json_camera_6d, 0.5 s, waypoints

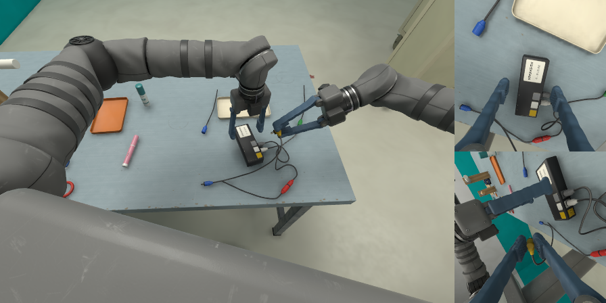R 144 -61 576, -88 38 29, 47 56 68, 12. L 60 -69 676, 0 53 85, 96 -25 16, 78. Camera 612, 0 -53 -85
{"right": {"position": [0.144, -0.061, 0.576], "rotation": [-0.097, -0.731, 0.676, 0.472, 0.564, 0.677], "gripper": 0.012}, "left": {"position": [0.060, -0.069, 0.676], "rotation": [-0.295, -0.810, 0.506, 0.955, -0.250, 0.157], "gripper": 0.078}}

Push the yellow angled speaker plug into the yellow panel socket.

{"right": {"position": [0.144, -0.061, 0.575], "rotation": [-0.097, -0.731, 0.676, 0.473, 0.564, 0.677], "gripper": 0.000}, "left": {"position": [0.065, -0.067, 0.680], "rotation": [-0.296, -0.814, 0.500, 0.955, -0.254, 0.152], "gripper": 0.078}}
